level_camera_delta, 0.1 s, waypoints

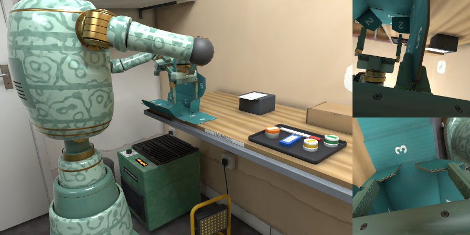R 23 295 1165, 1 100 -2, -82 0 -58, 110. L -18 221 1377, 52 50 -70, 82 -4 58, 2. Base. Camera 396, -2 31 95, 100 5 0

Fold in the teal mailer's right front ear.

R506506504500499500487 L500506500499499501498 B500500500
